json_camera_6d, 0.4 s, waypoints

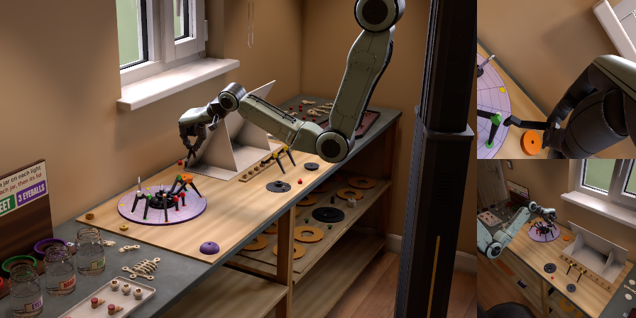R -152 -45 2244, -7 76 64, -89 -34 31, 0, tips 19 45 148, 22 66 150, 8 54 75, -13 52 68. Base. Camera 979, 1 -93 -37
{"arm": {"position": [-0.152, -0.045, 2.244], "rotation": [-0.458, 0.546, -0.702, -0.886, -0.344, 0.311], "gripper": 0.000, "thumb": [0.019, 0.045, 0.148], "index": [0.022, 0.066, 0.150], "middle": [0.008, 0.054, 0.075], "ring": [-0.013, 0.052, 0.068]}, "base": [0.000, 0.000, 0.000]}

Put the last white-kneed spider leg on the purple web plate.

{"arm": {"position": [-0.232, 0.012, 2.247], "rotation": [-0.173, 0.619, -0.766, -0.964, -0.266, 0.003], "gripper": 0.000, "thumb": [0.020, 0.054, 0.145], "index": [0.024, 0.057, 0.147], "middle": [0.008, 0.054, 0.075], "ring": [-0.013, 0.052, 0.068]}, "base": [0.000, 0.000, 0.000]}
